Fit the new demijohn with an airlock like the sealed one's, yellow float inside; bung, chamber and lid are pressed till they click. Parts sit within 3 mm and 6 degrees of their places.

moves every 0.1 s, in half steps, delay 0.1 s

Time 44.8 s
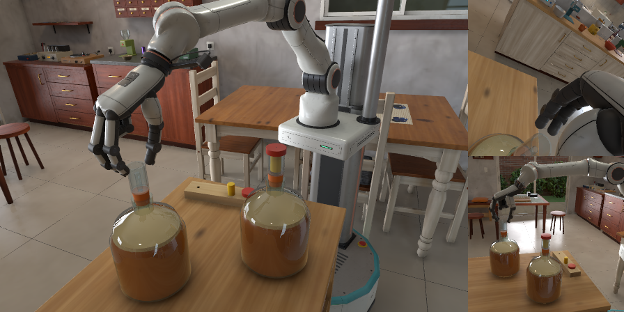C526 R447574401494600495428493431047t521531676i534599678m508601677r486558582l468558574e538512510

R511466523501494499500r500500504l501498508
R519488538500494500500r500500503
R530504555500490500500t500501500l501499506
R539522572500486497500r500500503l501500502
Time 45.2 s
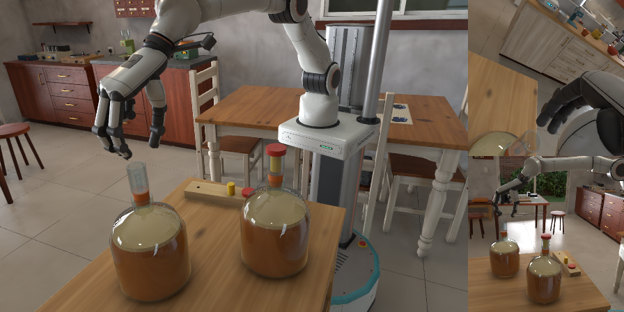C526 R449569407494600496431493427050t521531676i534601678m509602677r486557589l469556582e540507514

R543534582500482497500r500500503l501500502
R544546586501480499500r500500503
R546550585503478497500
R544554583503476497500
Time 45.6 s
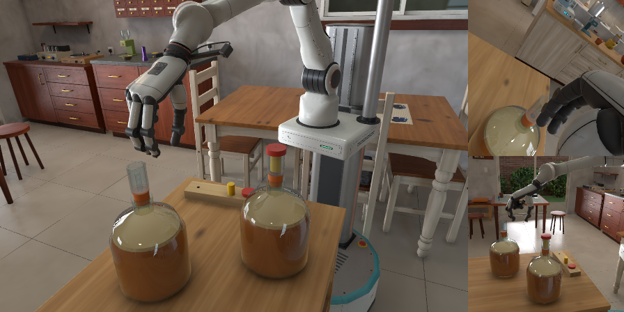C526 R459577424495600495442493419049t521531676i534601678m509602677r486557593l470555585e549496527

R543554582503476497500r500500501
R544558583501476496500
R543558582501478496500
R543560579503480497500
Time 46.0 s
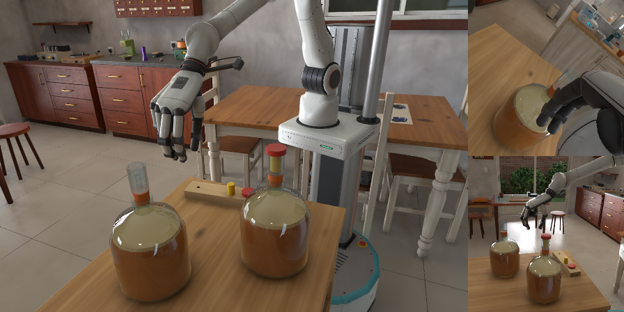C526 R469589442497600495458494410049t521531676i534601678m509602677r486557594l470555585e554490537

R543562579503482497500
R543564579503484497500
R541562578503488497500
R541562575
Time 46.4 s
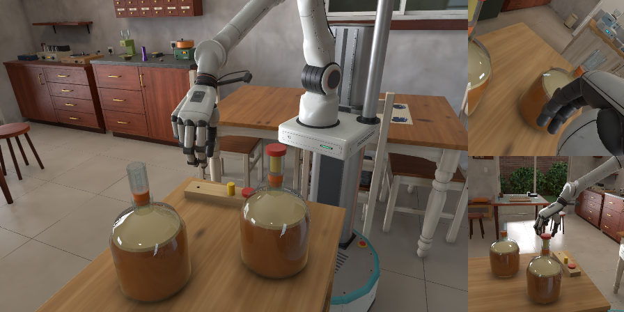C526 R478603458498600496469495405049t521531676i534601678m509602677r486557594l470555585e558487543

R543564576
R543568576
R540568573
R537566568
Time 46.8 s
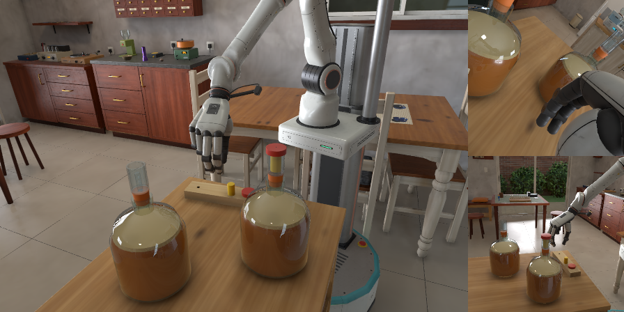C526 R487617474498600496471495405049t521531676i534601678m509602677r486557594l470555585e560486548

R531558559
R523544542
R516530527
R507516513
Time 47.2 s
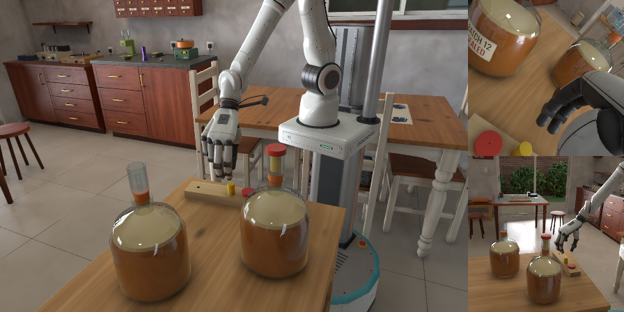C526 R493628485498600496471495405049t521531676i534601678m509602677r486557594l470555585e558486549

hold
hold
hold
hold
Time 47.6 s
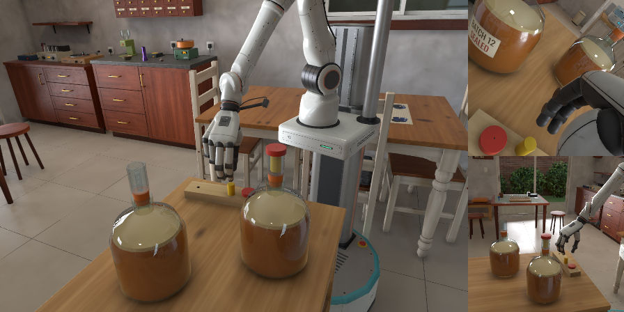C526 R493630486499600496471496405049t521531676i534601678m509602677r486557594l470555585e558487549

hold
hold
R501500499
hold
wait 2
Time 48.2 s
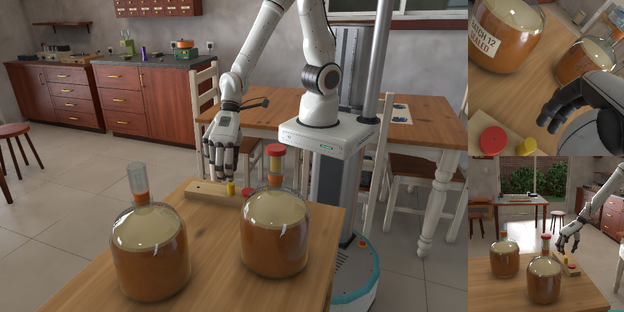C526 R493630486499600496471496404049t521531676i534601678m509602677r486557594l470555585e557487549

R500508497t500504500i500496500m500496500
R501518493
R501530490t500504500i500496500m500496500
R501536493t500503500i500497500m500497500
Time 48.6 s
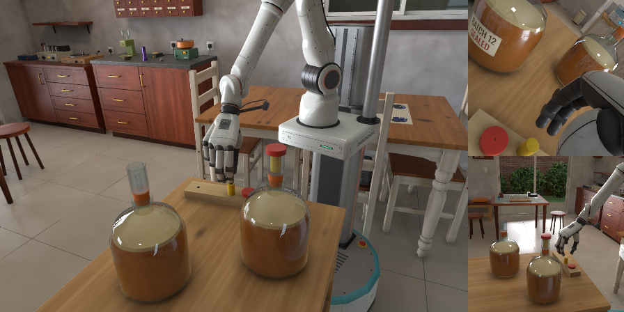C526 R493632485499600496471496404042t521534676i534598678m509598677r486557594l470555585e556487548

R500532497500500500500t501509498i499496499m500496499r500500499l500500498
R500522500t500500501i500499500m500499500r499500500l500500499
R501512501t500507499i500497499m500497499r500500499
Rt501520495i499490498m499490497r500501496l500501497
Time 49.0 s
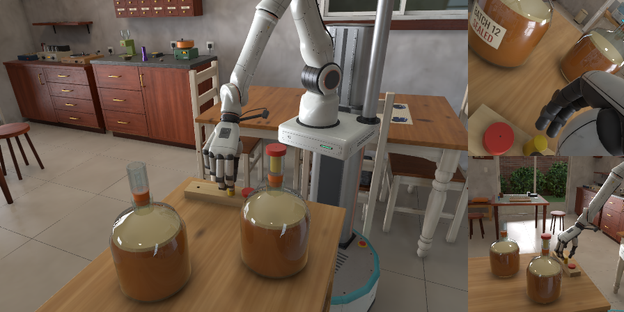C526 R493639484499600497471497404035t522539676i533595677m509595677r486557593l470555584e550490544

Rt500498501i500501501m500501501r500500501l500500501
Rt499491502r500500502
Rt499486503i501506502
Rt500495500i500502500
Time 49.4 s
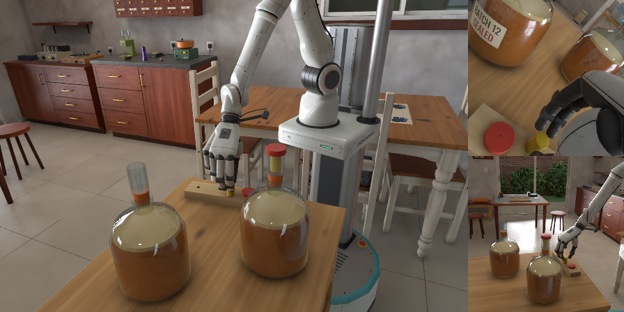C526 R493639484499600496471496404034t521539677i533595678m509595678r486557594l469555585e549490544

R501492501t500499500
R501482501
R500470500
R500462500
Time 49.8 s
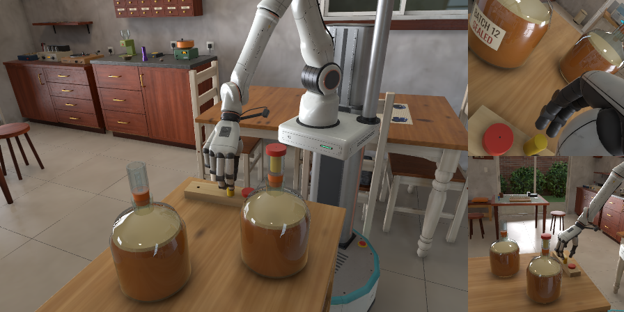C526 R493637484499600496471496404038t521537677i533596678m509596678r486557594l469555585e551489545

R500464500
R500472500
R500482500
hold
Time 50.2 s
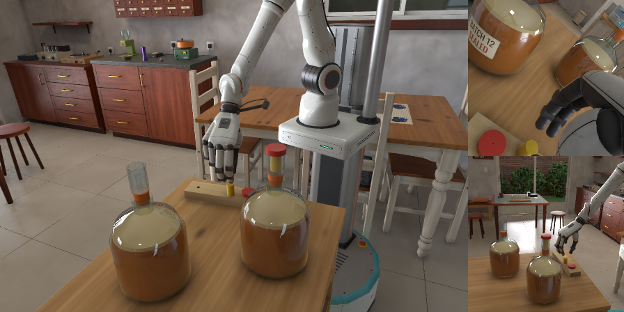C526 R493630484499600496471496404038t521537677i533596678m509596678r486557594l469555585e556487548

hold
R500510500
R499520499
R500532497
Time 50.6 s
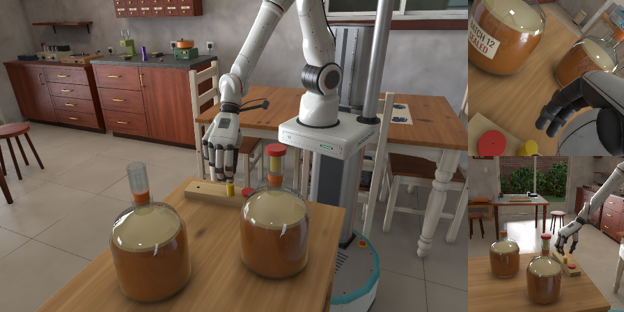C526 R493631483499600497471496404038t521537677i533596678m509596678r486557594l469555585e556487547

R501536499
R501534501
R499524501
R500510500
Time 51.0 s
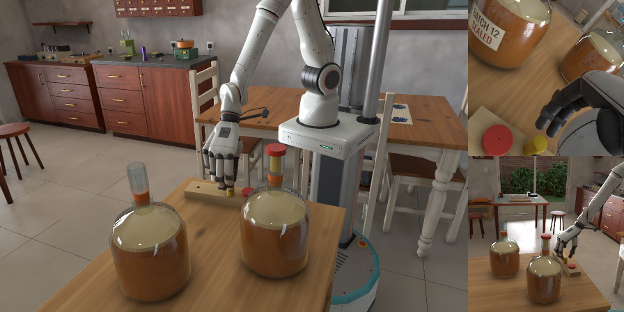C526 R493638483499600497471497404038t521537677i533596678m509596678r486557594l469555585e550490544

R501502501
hold
hold
Rt500503500i500498500m500497500
Rt500509500i500492500m500492500
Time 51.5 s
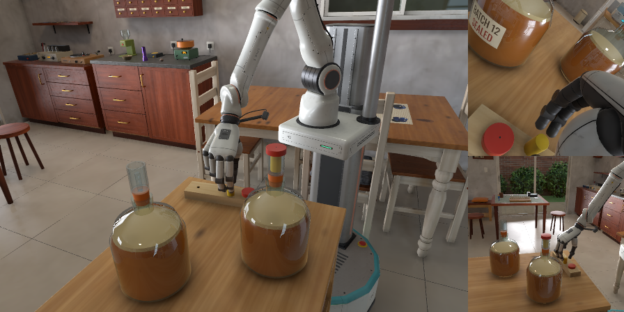C526 R493639483499600496471496404038t521537677i533596678m509596678r486557594l469555585e549490544

Rt500512500i500488500m500488500
Rt500504500i500495500m500497500
Rt500504499i500498499m500498499r500500499l501500499
Rt501508497i500498498m500497498r500500496l501500496
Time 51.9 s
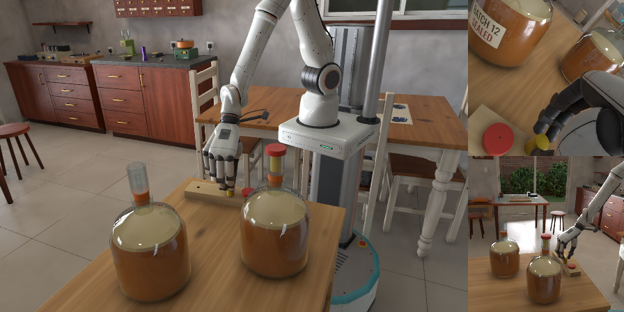C526 R493639483499600496471496404019t521546677i533586678m509586678r486557594l469555585e549490544

Rt501513496i499494498m500493497
Rt501509498i499495499m500495499r500500496l501501496
Rr500500496l501501496
Rr500500496
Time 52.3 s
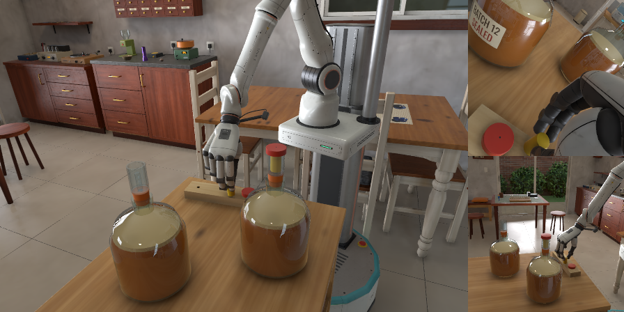C526 R493639483499600496471496404016t522549676i533586677m509586677r486557590l470556581e549490544

Rm499495498r500501496l500501497
R501496501t500509498i499495499r500501496l500501497
R500482500t500510498i499494499m500494498r500501496l500501497
R499466499t501510497r499501496l500501497
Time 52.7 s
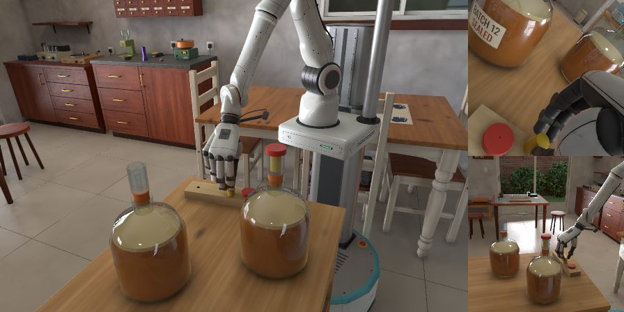C526 R493639483499600496471496404016t522548676i533586678m509585678r486558585l470557576e549490544

R496446490t501511497m500494498l500501497
R490430482r499502498l500501498
R481416468
R476410456
